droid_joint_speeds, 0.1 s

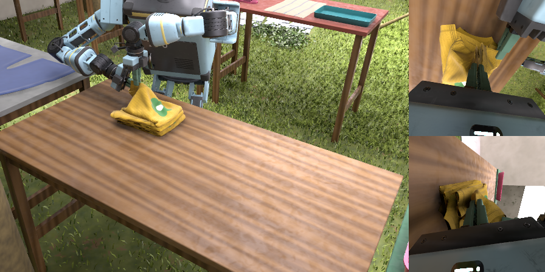R joints 46 58 -47 140 -107 31 -123, 342 -66 94, 21 91 -36, -8 38 92, 3. L joints 136 5 -100 101 -75 79 -10, 405 -51 158, 0 0 -100, -97 23 0, 4. Torso joints 378. Base. Camera 1840 501 881, -83 -15 -54, -20 98 3

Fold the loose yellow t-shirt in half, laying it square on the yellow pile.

[-0.06, 0.01, -0.01, 0.01, 0.03, -0.06, 0.04, 0.98, -0.01, -0.01, -0.01, 0.02, -0.02, -0.02, 0.03, 1.00, 0.000, 0.000, 0.000, 0.00]
